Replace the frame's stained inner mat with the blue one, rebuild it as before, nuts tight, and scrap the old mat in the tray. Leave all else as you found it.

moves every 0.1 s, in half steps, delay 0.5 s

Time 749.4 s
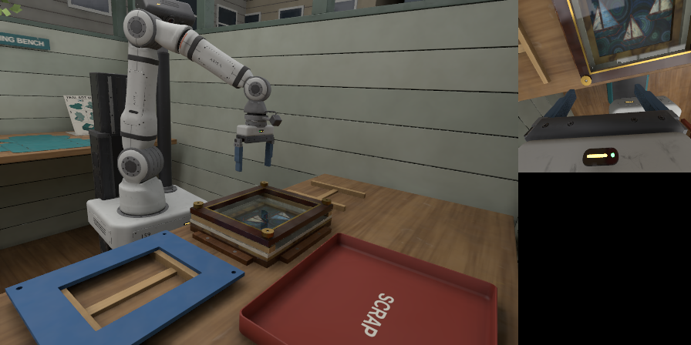C514 R497554474500600500427500431110e414458489

hold
R500496500
R500488500e500488500
R500476500e500474500
R500464500e500462500
R500456500e500458500
R500446500e496456502
R500446500e496456502
R500452500e497456500
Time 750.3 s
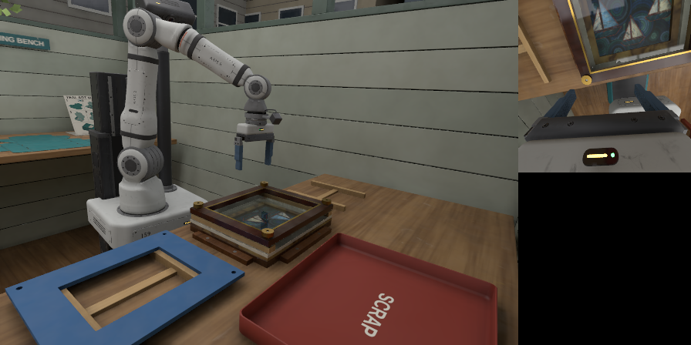C514 R498551474500600500427500431110e414456489

R500458500e500456500
R500458500e500456500
R500458500e500456500
R500456500e500456500
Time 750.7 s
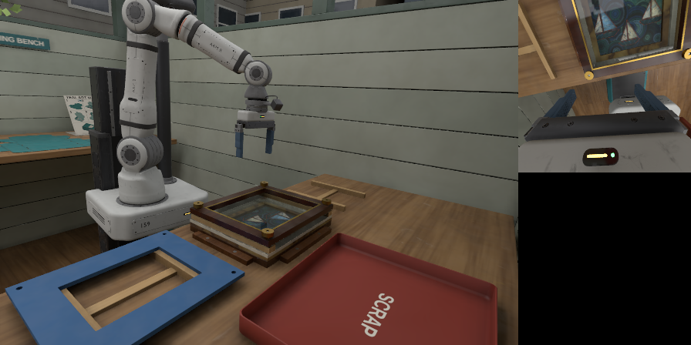C514 R498542474500600500427500431110e414449489

R500456500e500456500
R500456500e500456500
R500458500e500456500
R500458500e500456500
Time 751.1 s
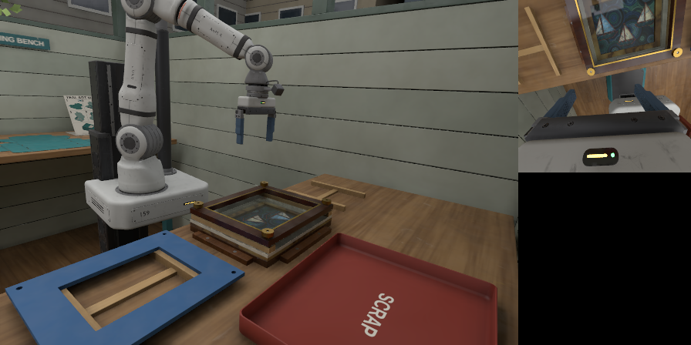C514 R498533474500600500427500431110e413440489

R500458500e500456500
R500458500e500456500
R500458500e500456500
R500460500e501456499
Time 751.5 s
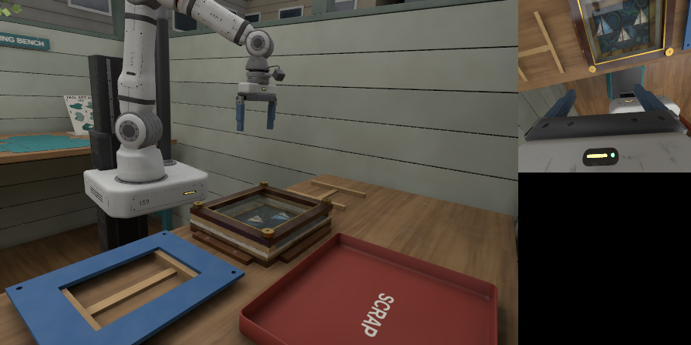C514 R498524474500600500427500431110e413431489

R500468500e504456498
R500480500e504470498
hold
hold
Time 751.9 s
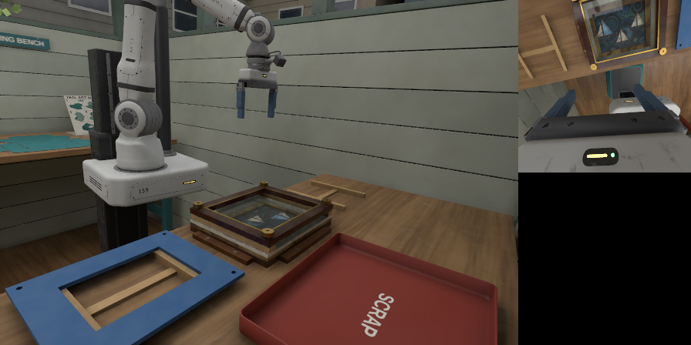C514 R498515474500600500427500431110e413421489

hold
hold
hold
hold
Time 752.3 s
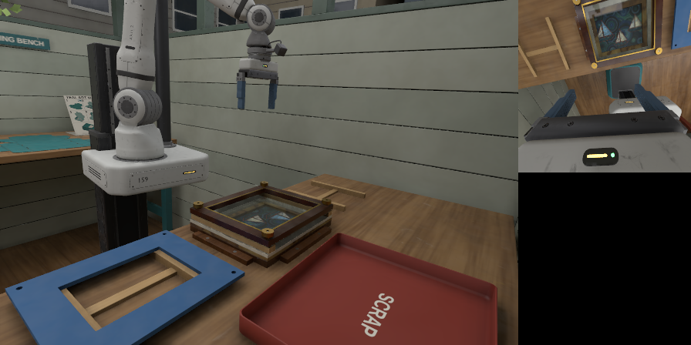C514 R498509474499600500427500431110e414413489

B500500504
B500500510
B500500518
B500500528
B500500538
B500500547
R500500503 B501500556
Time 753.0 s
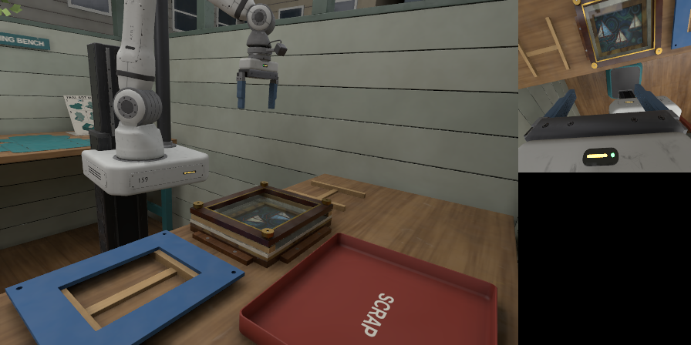C514 R498509474500600500427500431110e414413489

B501501564
R501500501 B501501571
B500501579
B501502586
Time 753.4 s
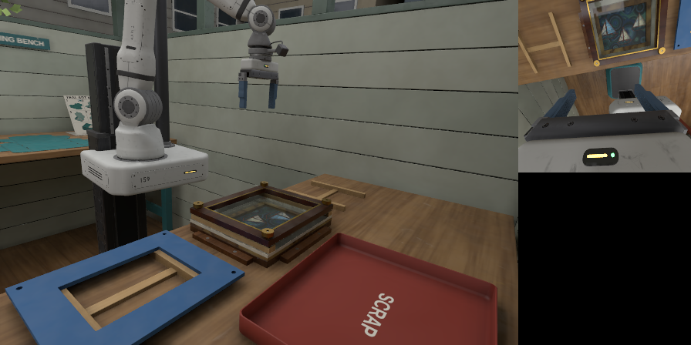C514 R499509478500600500430500428110e415413490

B501502594
R501500502 B501501601
B501502605
B502504608
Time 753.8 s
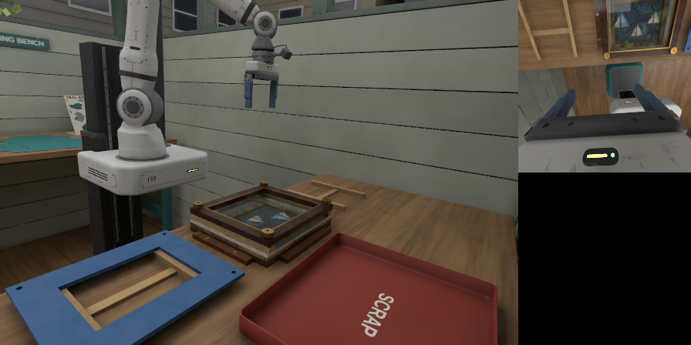C514 R501509491499600500439500420110e416413492

B501503611
R499500498500498500500 B499502616
R493496498 B500505617
B502507616
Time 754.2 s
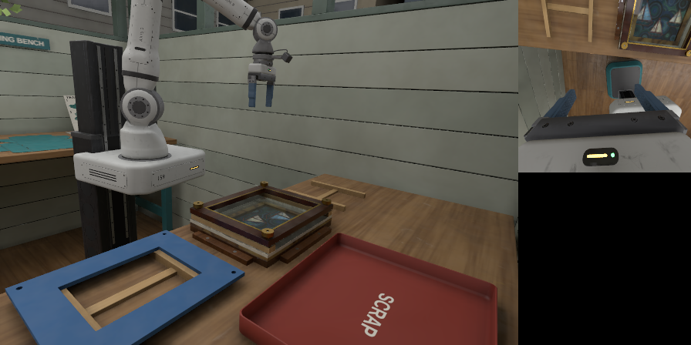C514 R500509511499600500455500411110e416413496

B498502612
B499504615
B502509610
B499505604
